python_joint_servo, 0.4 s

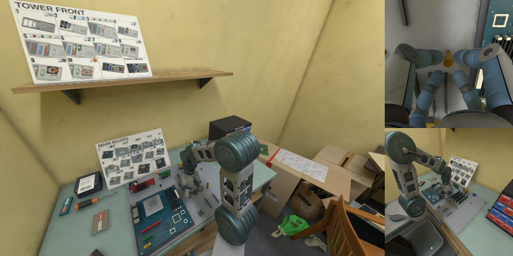R joints 55 -62 3 132 0 45 -39, 430 -102 71, 0 0 -100, 70 72 0, 27, tips 0 -23 158, 23 0 157, 0 23 157, -24 0 157. Torso joints 590. Base. Camera 19 118 739, 76 -44 -48, -50 -87 0
arm.servo_j([0.960, -1.082, 0.055, 2.306, -0.002, 0.782, -0.675])
arm.gripper.move(0.027)
arm.move_thumb(0.000, -0.023, 0.158)
arm.move_index(0.023, 0.000, 0.157)
arm.move_middle(0.000, 0.023, 0.157)
arm.move_ring(-0.024, 0.000, 0.157)
torso.move(0.590)
base.move(0.000, 0.000, 0.000)

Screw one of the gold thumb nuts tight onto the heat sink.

arm.servo_j([0.958, -1.078, 0.092, 2.325, -0.002, 0.724, -0.677])
arm.gripper.move(0.028)
arm.move_thumb(0.000, -0.023, 0.157)
